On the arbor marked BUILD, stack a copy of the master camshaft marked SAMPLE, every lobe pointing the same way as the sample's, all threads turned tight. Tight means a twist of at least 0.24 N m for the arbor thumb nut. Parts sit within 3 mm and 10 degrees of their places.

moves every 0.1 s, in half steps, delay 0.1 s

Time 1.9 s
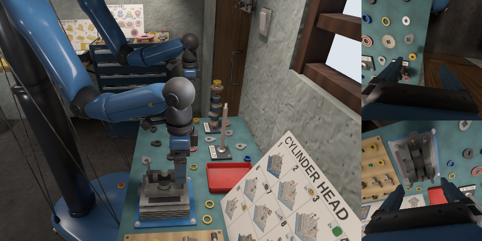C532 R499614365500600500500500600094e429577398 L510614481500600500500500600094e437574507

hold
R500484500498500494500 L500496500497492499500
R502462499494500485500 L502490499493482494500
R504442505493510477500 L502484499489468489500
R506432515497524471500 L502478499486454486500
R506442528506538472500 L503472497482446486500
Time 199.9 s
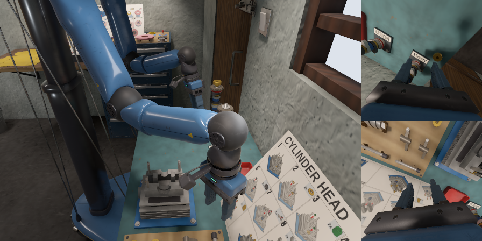C532 R522619335500600500439500579043e461572386 L518624464518597486472519594050e441583514

L494550538522524522500
L498540518
L498528504504502502500
L498516500
L500504500500500500500
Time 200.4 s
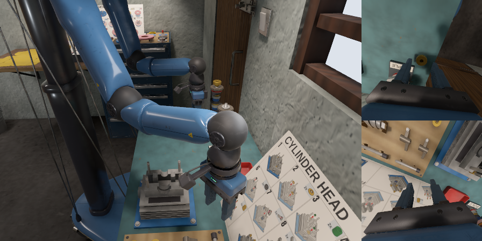C532 R522619335500600500439500579043e461572386 L517636472500600500487500599050e447581512

hold
L500500500
hold
hold
L500516500
L500532500
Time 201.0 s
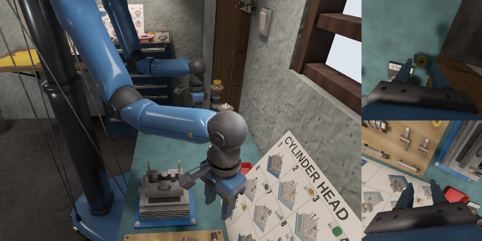C532 R522619335500600500439500579043e461572386 L517637472500600500487500599050e447581512

L498536500
L500532500
L500518500
L500504500
hold
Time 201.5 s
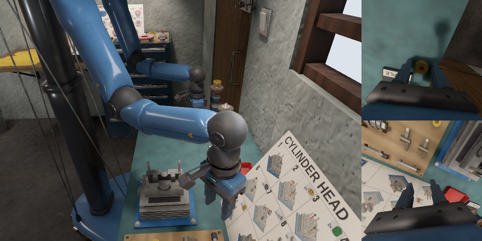C532 R522619335500600500439500579043e461572386 L517645472500600500487500599050e448581511

hold
L500500500500500500460
L500500500500500500460
L500498500500500500460
L500498500500500500460
L500500500500500500469
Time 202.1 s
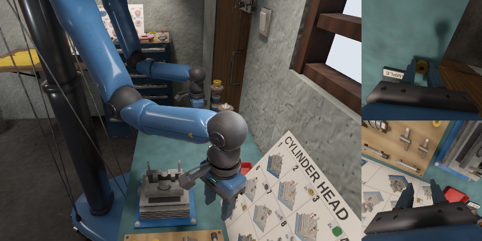C532 R522619335500600500439500579043e461572386 L517645472500600500487500599031e448581511

hold
L500486500
L500462500
L500440488494492494500
L500426466484476484500
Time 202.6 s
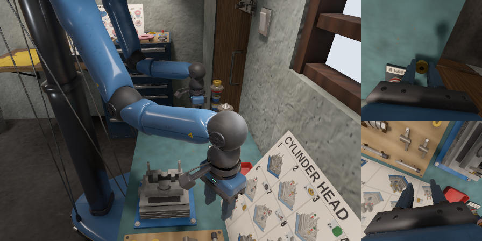C532 R522619335500600500439500579043e461572386 L517639472501600500486501599030e447581512

L500424448474462478500
L502430436466454476500
L504434432462452476500
L504434430458454478500
L504432430454454480500
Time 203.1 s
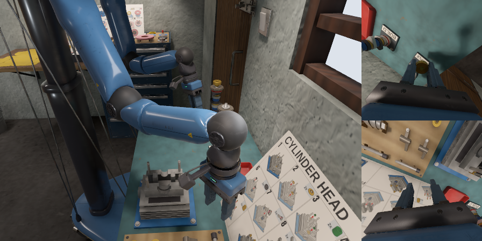C532 R521619335500600500439500579043e461572386 L518620456526594477454533582030e440583514

L506430430450454484500
L514430432460454498500
L526432434478452520500
L538434436494452538500
L544440440506454546500
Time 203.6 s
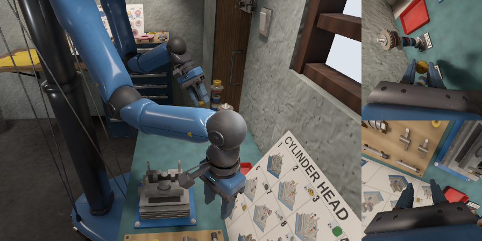C532 R521618335500600500439500579043e461572386 L522601437540585465425552540030e441582510

L546442444514454546500
L544440446518452546500
L540438452520452542500
L536440456520456534500
L528456464518464526500
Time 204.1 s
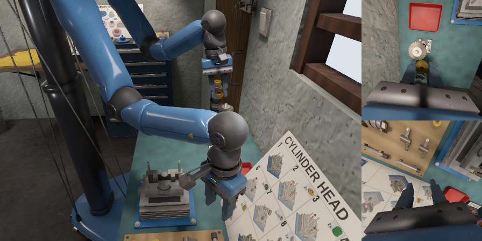C532 R522619335500600500439500579043e461572386 L534585422511599491401511504030e472560481

L518482476512476516500
L510498488506488508500
L504500496502496502500
L502498500500498500500
hold
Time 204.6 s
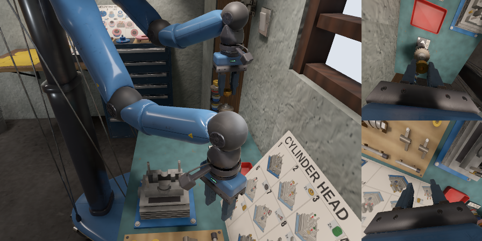C532 R522619335500600500439500579043e461572386 L538582418500600500401500488030e482543471

hold
hold
hold
hold
L500514498
L500530496
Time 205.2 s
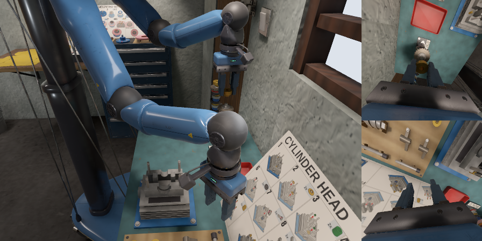C532 R522619335500600500439500579043e461572386 L538582418500600500401500488030e482543471

L500532496
L500526498
L500522500
L498518500
hold
